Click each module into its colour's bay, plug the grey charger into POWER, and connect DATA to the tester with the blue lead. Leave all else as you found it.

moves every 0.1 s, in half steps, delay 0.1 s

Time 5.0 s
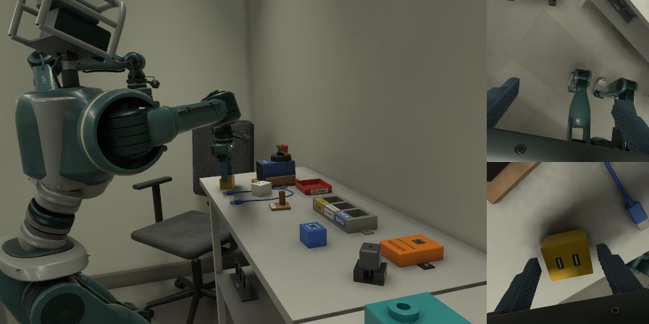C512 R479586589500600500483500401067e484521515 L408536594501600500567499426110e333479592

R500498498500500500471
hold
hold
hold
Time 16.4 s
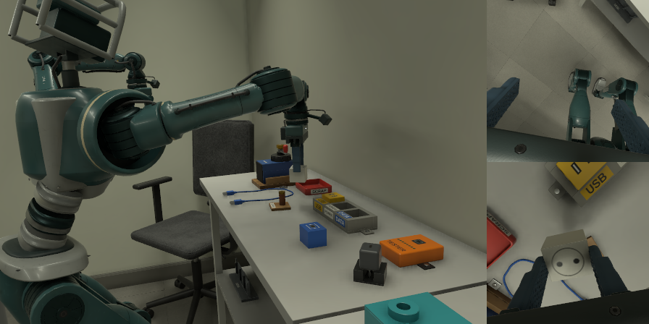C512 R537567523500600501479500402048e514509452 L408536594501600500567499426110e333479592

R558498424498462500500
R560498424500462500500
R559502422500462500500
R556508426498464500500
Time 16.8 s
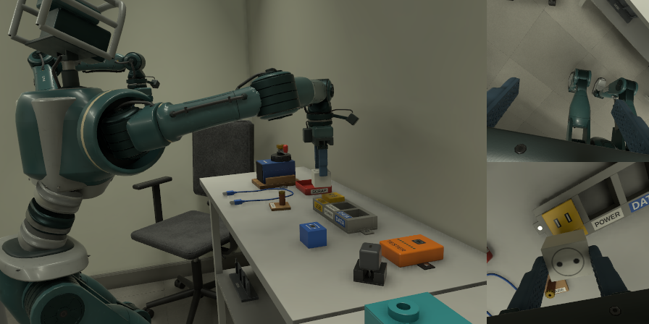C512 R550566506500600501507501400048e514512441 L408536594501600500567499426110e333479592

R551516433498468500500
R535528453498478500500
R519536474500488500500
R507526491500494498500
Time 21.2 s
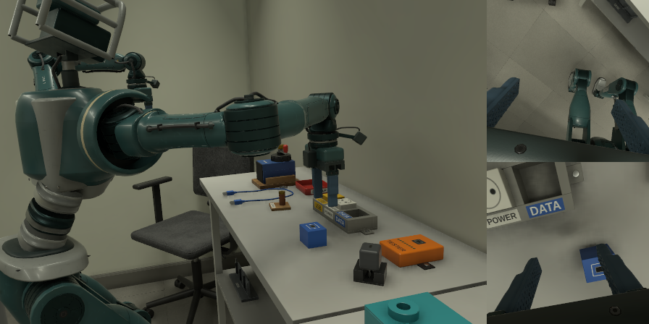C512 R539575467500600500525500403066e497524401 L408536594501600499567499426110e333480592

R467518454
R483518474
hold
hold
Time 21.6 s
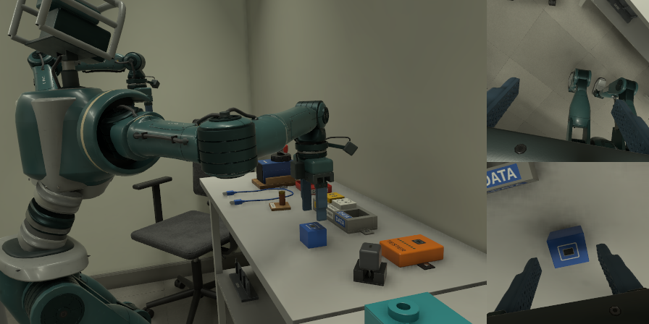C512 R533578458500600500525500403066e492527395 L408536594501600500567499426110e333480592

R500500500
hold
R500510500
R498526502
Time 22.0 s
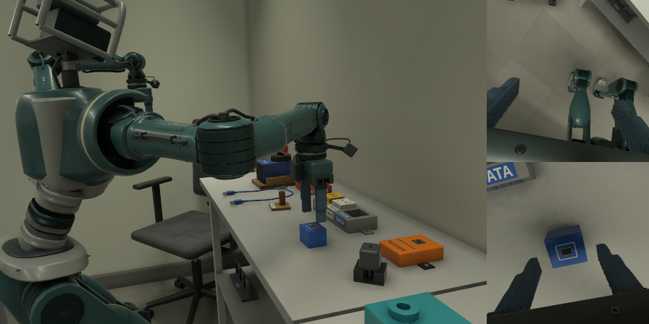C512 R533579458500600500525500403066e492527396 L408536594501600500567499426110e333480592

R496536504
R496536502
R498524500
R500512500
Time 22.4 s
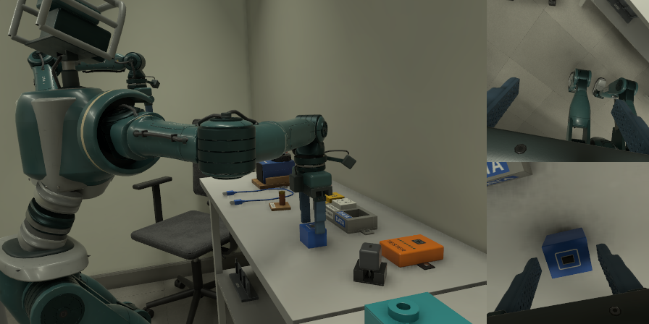C512 R532586459500600500525500403066e492527396 L408536594501600500567499426110e333480592

hold
hold
R500498500500500500471
hold
hold
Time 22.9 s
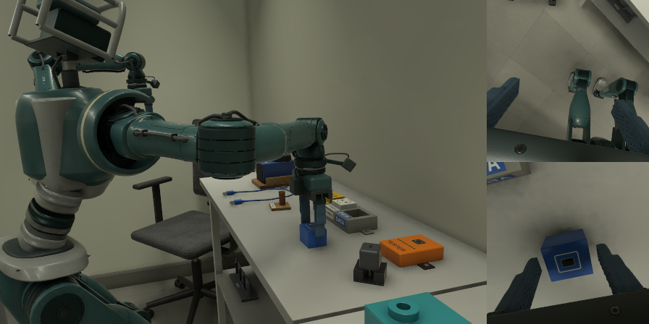C512 R532586459500600500525500403062e492527396 L408536594501600500567499426110e333480592

hold
hold
hold
R504486502
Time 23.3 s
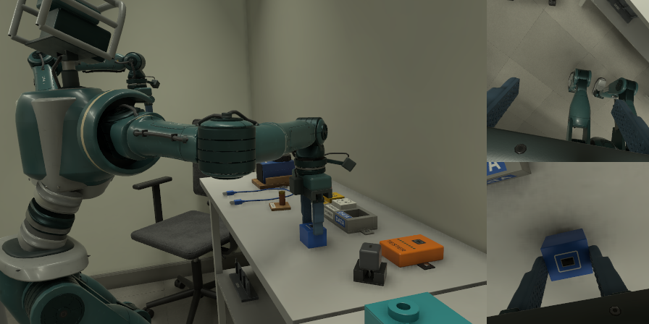C512 R532586459500600500525500403048e492527396 L408536594501600500567499426110e333480592

R510462505
R526448519
R550450540
R569462554e556464564 Le500498500
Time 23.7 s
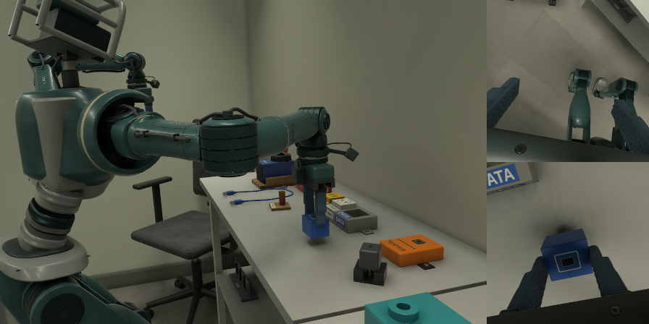C512 R536578462500600500525500403048e497525401 L408536593501600500567499426110e333480592

R578474559e554460574
R582482559e550464580
R578490559e545470585
R567496551e534482574
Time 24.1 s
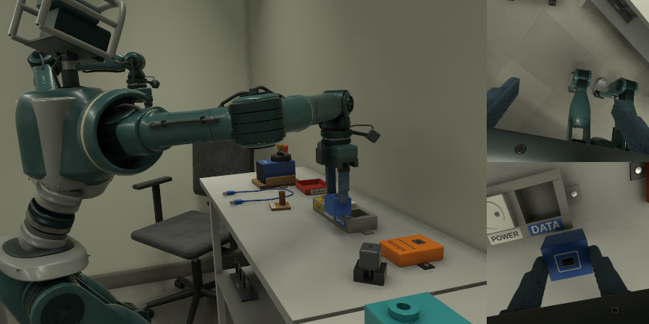C512 R553572474499600500525500403048e508517418 L408536594501600500567499426110e333480592

R548508537e524494557
R528514521
hold
hold
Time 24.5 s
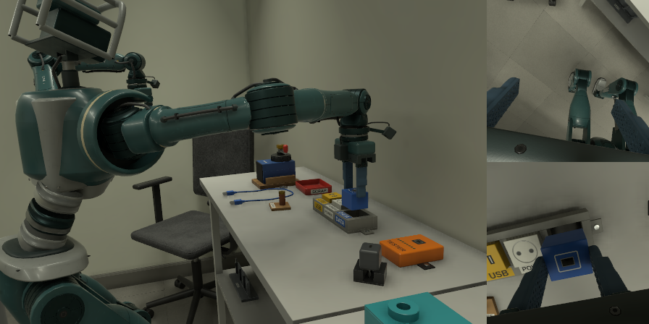C512 R562573481500600500525500403048e511516427 L408536594501600500567499426110e333479592

hold
hold
R502510498
R502520498
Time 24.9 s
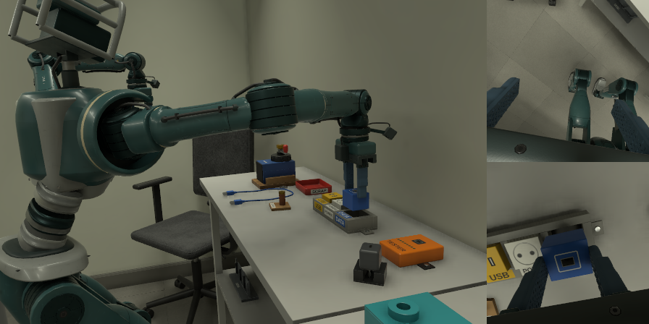C512 R562573481500600500525500403048e511516426 L408536594501600500567499426110e333479592

R502528498
R500532500
R500534500
R500532500
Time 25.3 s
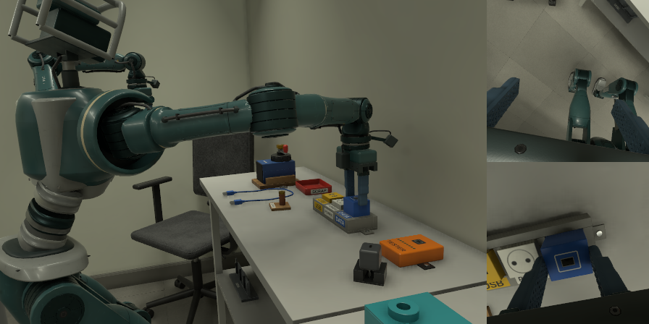C512 R563579481500600500525500403048e511518427 L408536594501600500567499426110e333479592

R498532500
R498532498
R498536498
R498542498
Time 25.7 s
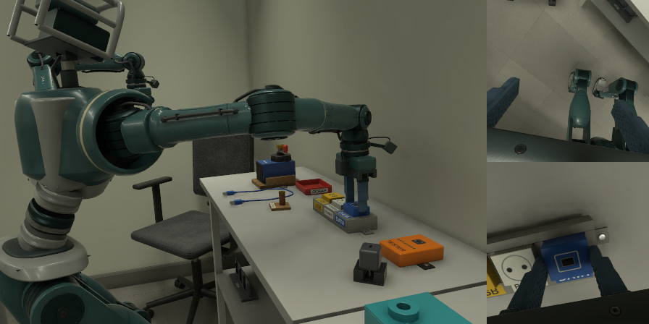C512 R563582481501600500525500403048e511519427 L407536593501600500567499426110e333479592

R498540498
hold
hold
hold
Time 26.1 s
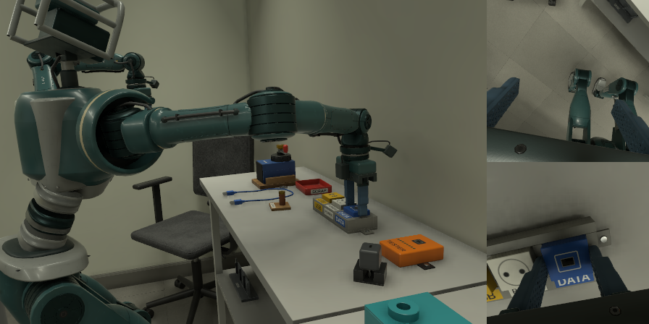C512 R563584481501600500525500403048e512520427 L408536594501600500567499426110e333480592

R498520498
R498512498
R498504500
R500498500
hold
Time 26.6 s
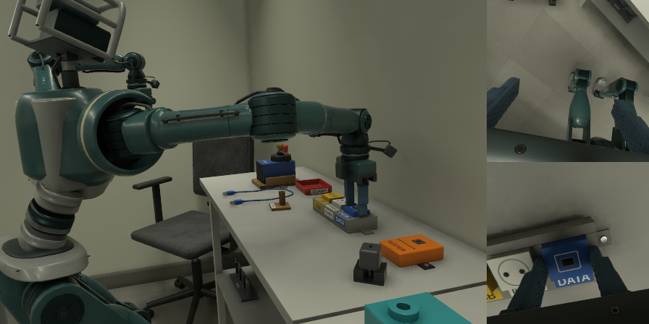C512 R563584481501600500525500403048e512520427 L408536594501600500567499426110e333480592

hold
R500498500500500500510
R500498500500500500505
hold
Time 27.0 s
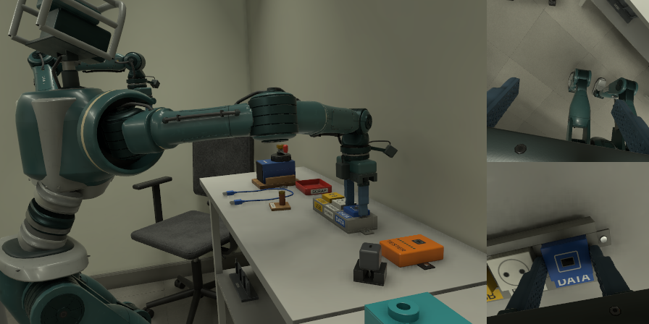C512 R563584481501600500525500403058e511519427 L408536594501600500567499426110e333479592

hold
R498496502
R498474500
R499450494500502500500
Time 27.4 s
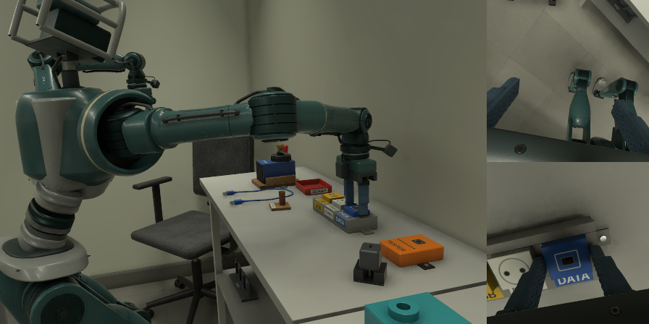C512 R563582481500600500525500403053e511519426 L408536594501600500567499426110e333479592

R495434471500510498500
R492438443501518494503
R488460420501524492500
R484484406501528492500
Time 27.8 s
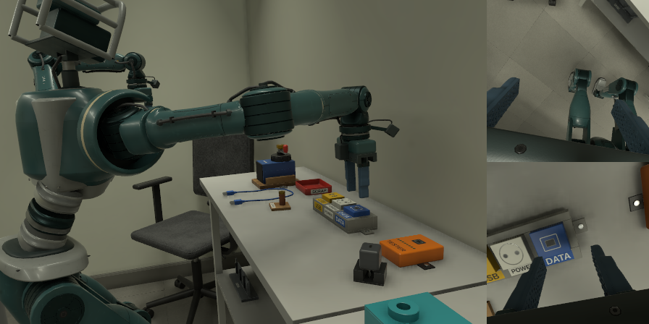C512 R561570470504600500513500401056e507518416 L408536594501600500567499426110e333479592

R482496400501530490500
R482500400501530490500
R482502400499530490500
R482500400497532490500
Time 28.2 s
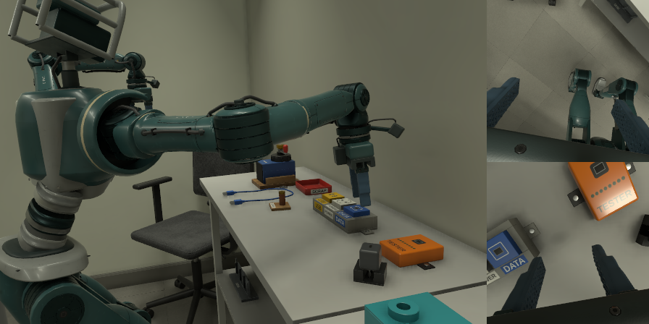C512 R557569449512599499491500400056e495525399 L408536594501600499567499426110e333480592

R483500398497532490503
R482500400497530490500e442542456
R482504404497530490500
R483506412497528492500
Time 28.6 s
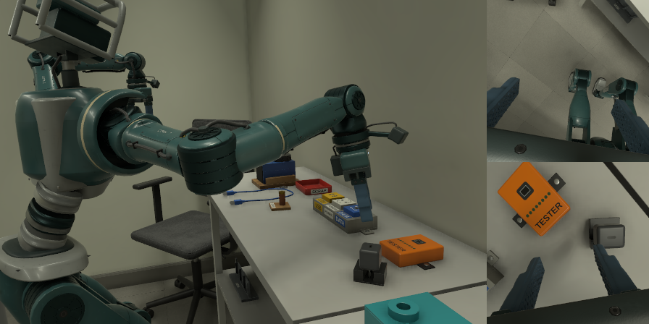C512 R554569427520598494468501405059e483533389 L408536594501600500567499426110e333479592

R487512430495520493500
R492516457496512496500
R498514480
hold
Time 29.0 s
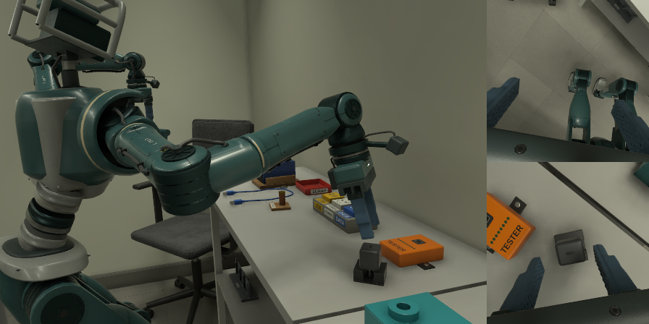C512 R552572416522597490458500409059e476537385 L408536594501600500567499426110e333479592

hold
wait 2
R498514502500502500500
R496528504
R498536504
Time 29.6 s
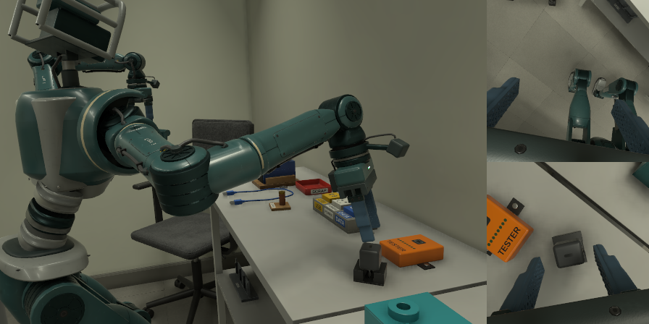C512 R552573416522597490458500409059e476536385 L408536594501600500567499426110e333479592

R500536502
R500532500
R498526500e496510500
R500516500
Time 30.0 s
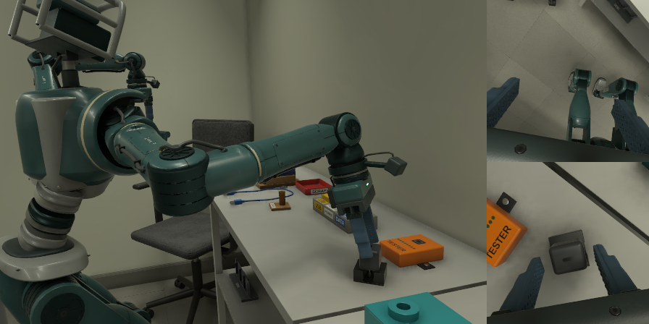C512 R552582417522597490457500410059e475537385 L408536594501600500567499426110e333479592

R500506500
hold
R500500500500500500468
hold
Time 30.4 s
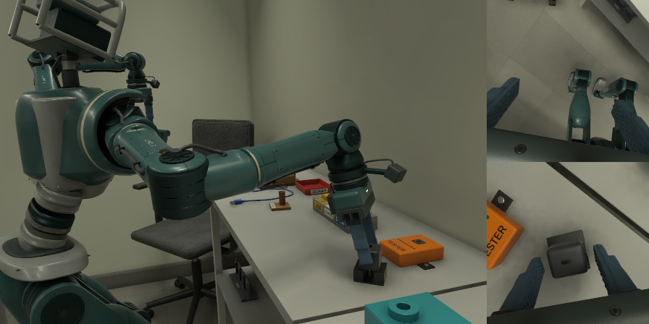C512 R552583417522597490457500410059e475538385 L408536594501600500567499426110e333479592

hold
hold
hold
hold
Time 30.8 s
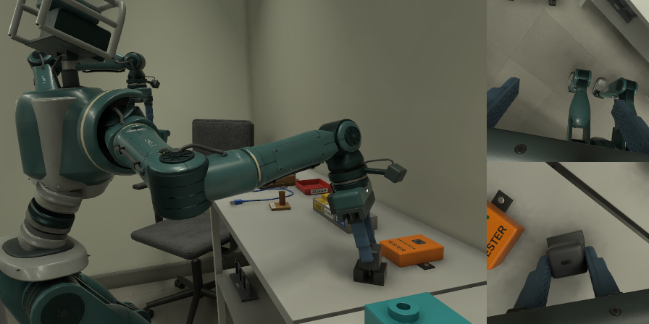C512 R552583417522597490457500410038e475538385 L408536594501600500567499426110e333479592

R500494500
R500474500
R501452508
R504446539500492500500
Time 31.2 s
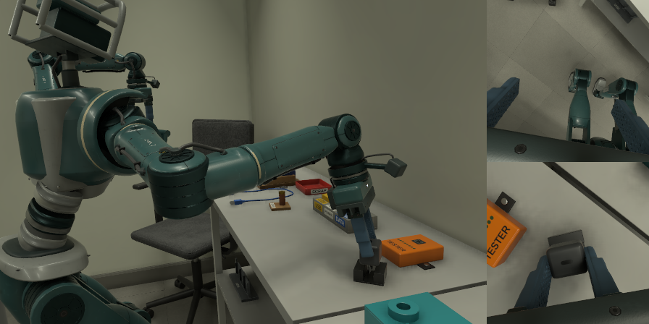C512 R552578417522597490457500410038e476537385 L408536594501600500567499426110e333479592

R508454573500482500500
R510472594500476500500
R509486602500474502500
R509492604502474502500
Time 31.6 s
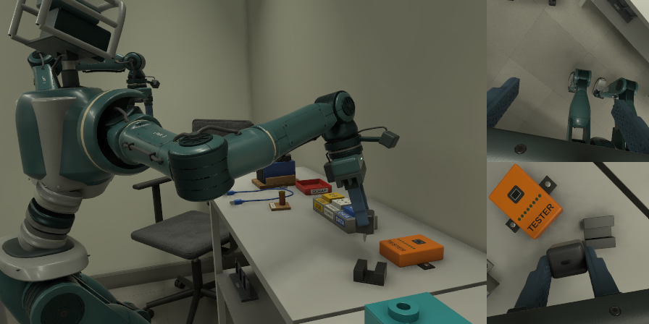C512 R553571436523597493472500404038e485531390 L408536594501600500567499426110e333479592

R511492602502474502500
R511492602502474500500
R509492604500474500500
R509492604500474500500
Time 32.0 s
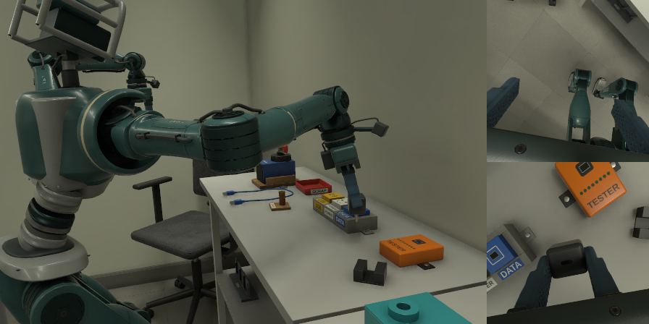C512 R555569458523597498491500400038e496524400 L408536594501600500567499426110e333479592

R511492604500474500500e544464559
R511492604502474498500e542466563
R511490602502474498500e537466566
R508494597500474498500
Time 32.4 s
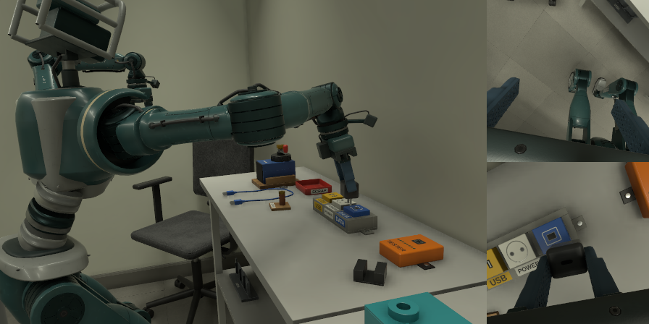C512 R557568478523597502508500400038e504518411 L408536594501600500567499426110e333479592

R508496593500476498500
R505508569500482500500
R503514545502488500500
R502510520
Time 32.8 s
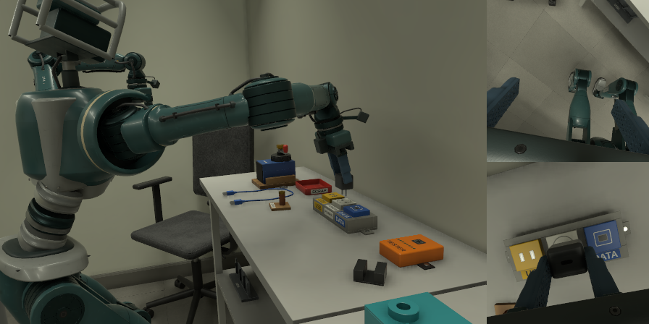C512 R558569496523597506525500403038e511514426 L408536594501600500567499426110e333479592

hold
R500500500
hold
R500502498
R500508496
R501514494
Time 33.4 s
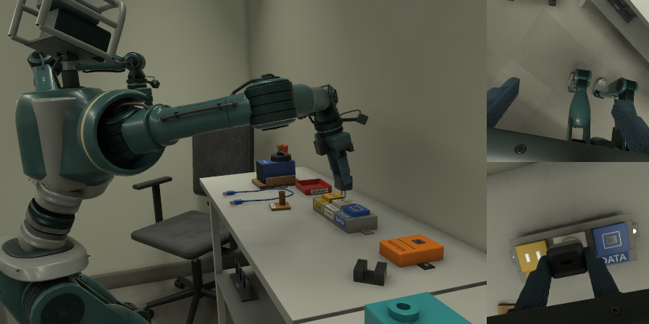C512 R559569497523597506525500403038e511514427 L408536594501600500567499426110e333479592

R500520496
R500522500
R500522500
R498524500
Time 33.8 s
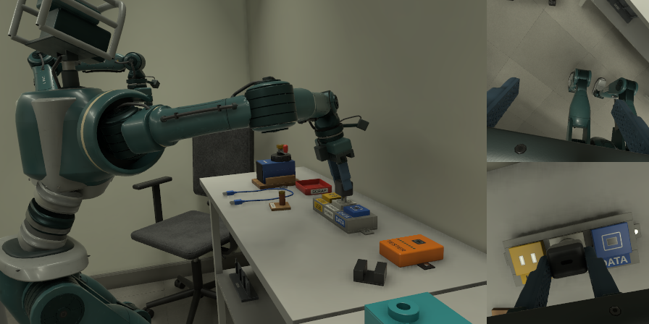C512 R559574496523597506525500403038e511515426 L408536594501600500567499426110e333479592

R498526498
R496528498
R496532496498500504500
R496538496497500506500
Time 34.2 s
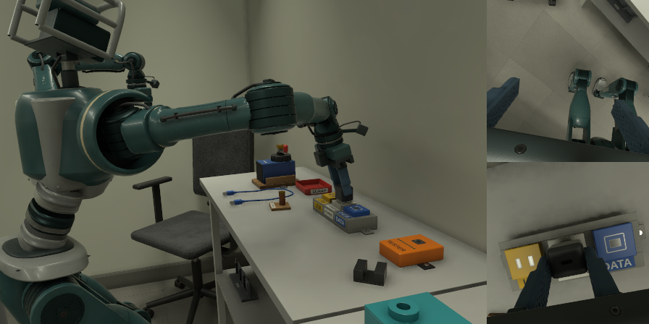C512 R559576496525597507525500403038e511516426 L408536594501600500567499426110e333479592

R494534495
hold
hold
R496522496
R496514498500500504500
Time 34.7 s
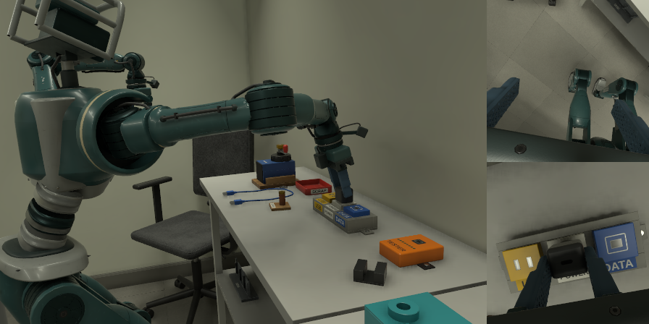C512 R559577496524597506525500403038e511516426 L408536594501600500567499426110e333480592

R498506498
R498500500500500502500
R498498500
hold
hold
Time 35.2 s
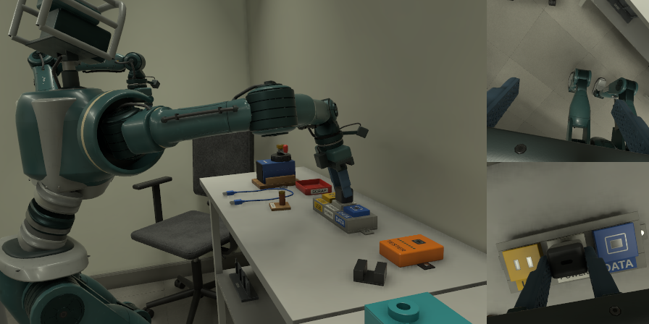C512 R559577496524597506525500403038e511517426 L408536594501600500567499426110e333480592

R498498500500500500511
hold
R500498500
hold
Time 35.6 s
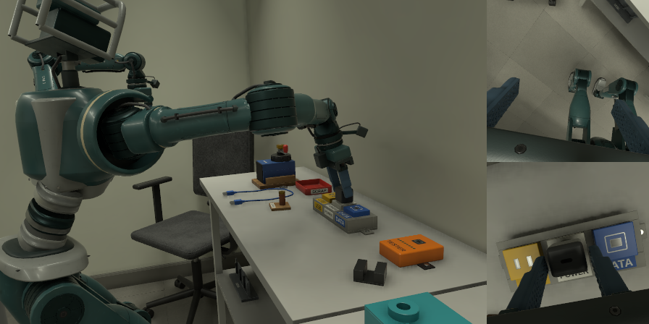C512 R559577496524597506525500403049e511516426 L408536594501600500567499426110e333479592

R500484500
R500456500
R481446512497500508500
R448454533494500519500e507472533
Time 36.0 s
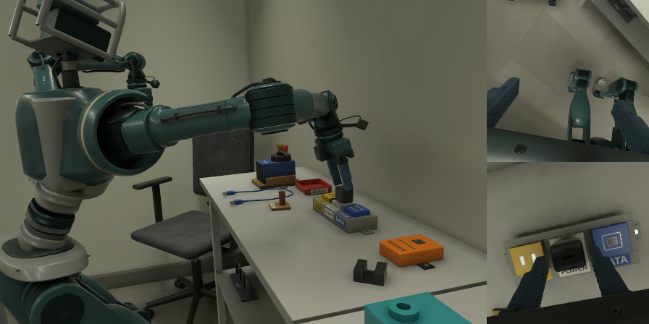C512 R558571496523597506525500403049e511515426 L408536594501600500567499426110e333479592

R424476552493500527496e511476547
R411502559492500533500e512484556
R407520559492500535494
R405522560490500535500
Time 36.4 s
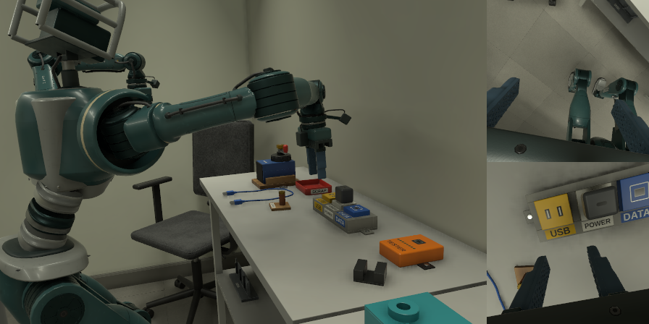C512 R539568508499600500525500403043e513511438 L408536594501600500567499426110e333479592

R405520562490500535500
R405522560492500535500
R405522558492500535496
R405520560492500533500e503516571
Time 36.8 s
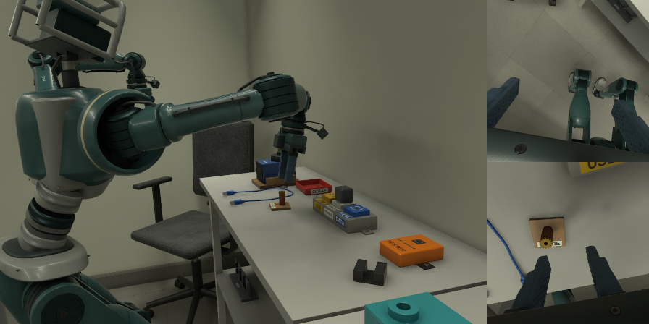C512 R518572521473596493525500403039e515513453 L408536594501600500567499426110e333479592

R405518562492500533500e499518570
R405520560492500535500e495524568
R414524555492500533496
R422528550493500529500
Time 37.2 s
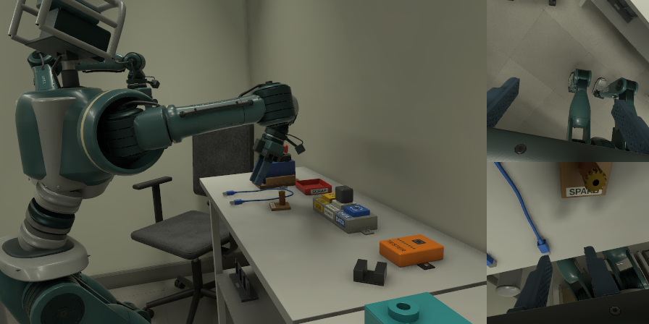C512 R498577534450585486526500403035e514519468 L408536594501600500567499426110e333479592

R442534538496500522500
R465540522499500512500
R485534508499500506500
R496516502
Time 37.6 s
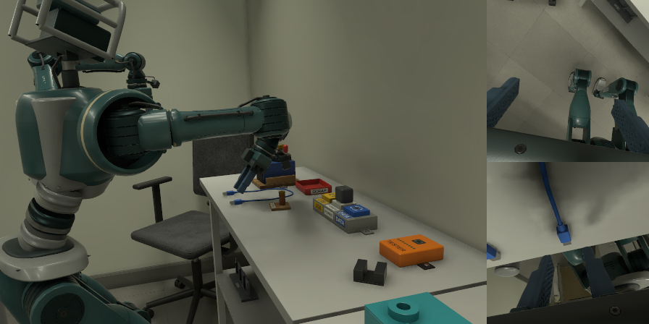C512 R489584540441579484526500403035e513524475 L408536594501600500567499426110e333479592

R500504500
hold
hold
R504514498
R504528498
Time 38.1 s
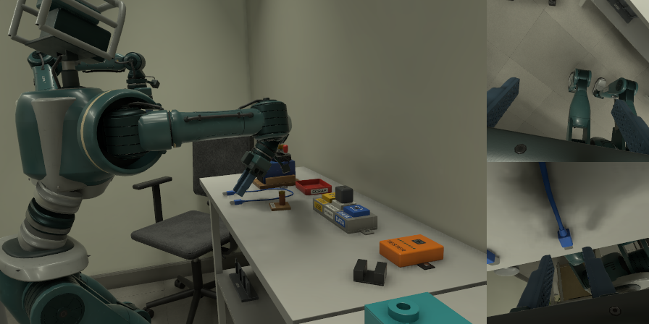C512 R489585540440579484526500403035e512526476 L408536594501600500567499426110e333479592

R502534498
R500530500
R500518500
hold
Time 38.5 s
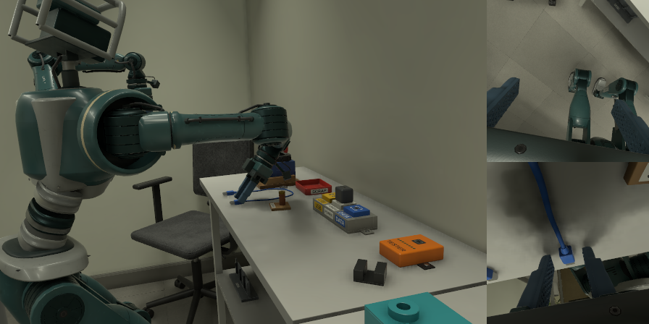C512 R489592540440579484526500403035e512530476 L408536594501600500567499426110e333479592

hold
R502502500500502500471
hold
hold
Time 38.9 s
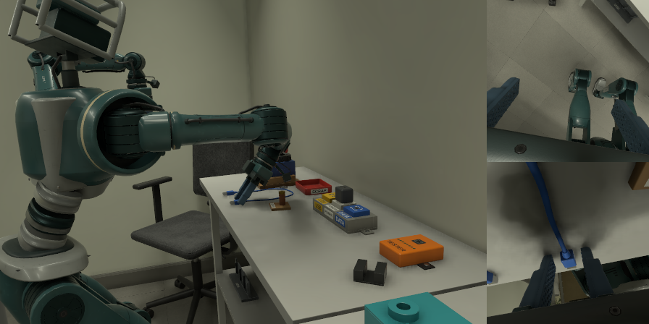C512 R489592540440579485525500403023e512530476 L408536594501600500567499426110e333479592

R500502498
hold
hold
R500486498
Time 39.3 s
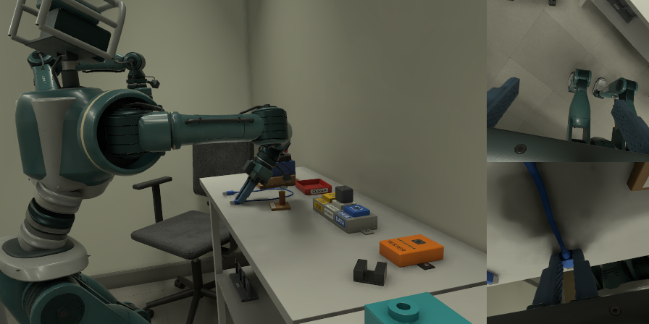C512 R490592540440579485525500403013e512530476 L408536594501600500567499426110e333479592

R500458498e503472494
R506430503503500492500e503450490
R516414504504500480500
R528412505507500473500
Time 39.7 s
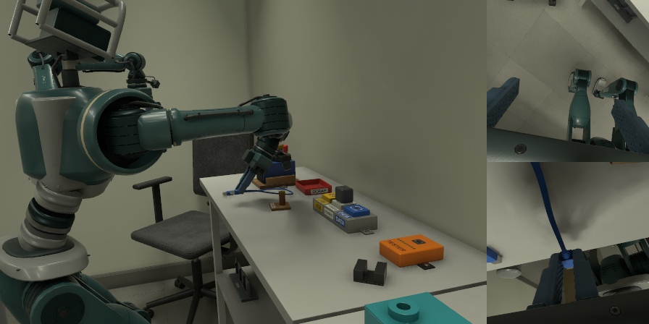C512 R491579540446583486525500403013e513520474 L408536594501600500567499426110e333479592

R532418505507500469500
R533426508508500465500
R533428508510500463500
R534428506510498465500
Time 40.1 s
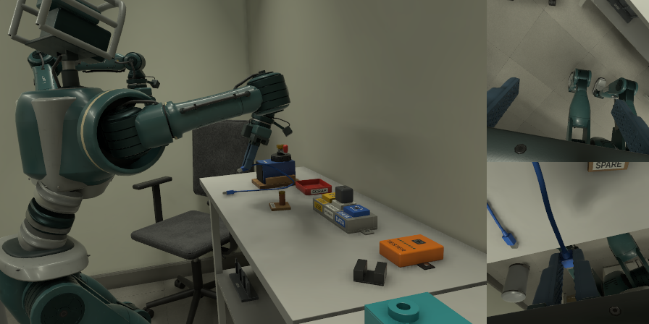C512 R498562541469595492525500403013e512508470 L408536594501600500567499426110e333479592

R534428506508498465500e485444488
R535428508508500465500e483444490
R534430506510500465500e483450488
R536432504510500465500e483454486
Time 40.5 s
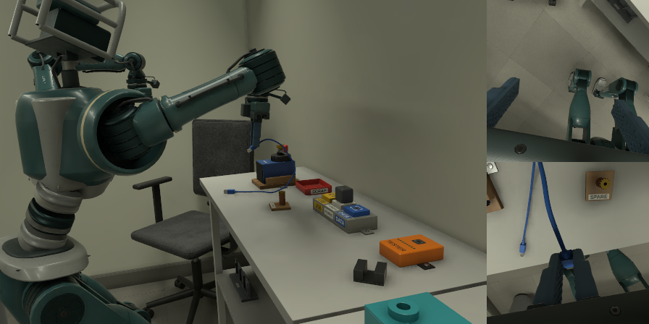C512 R506546542495600499525500403013e509496468 L408536594501600500567499426110e333479592

R538432500508500465500
R540434498508500465500
R543438494510500465500
R549440489510500465500
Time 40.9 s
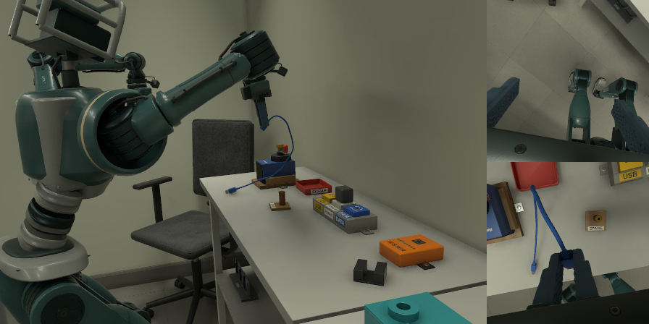C512 R514532542522597506525500403013e505488464 L408536594501600500567499426110e333479592

R554446484510500465500
R561456474508500463500
R568466463508500463500
R576482450508500467500
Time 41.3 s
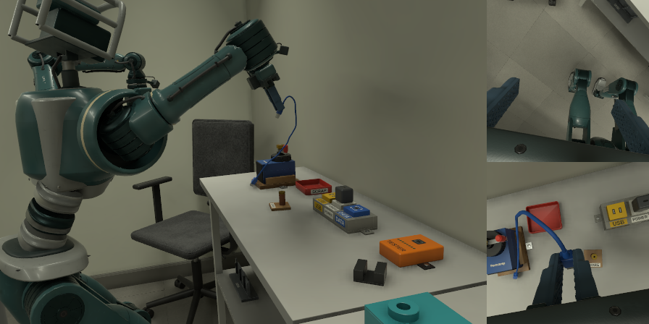C512 R528522536547587512525500403013e505485455 L408536594501600499567499426110e333479592

R581500438507500471500e508516424
R578520430507500475500e509528418
R568534427507500477500e509540416
R560546424504500480500
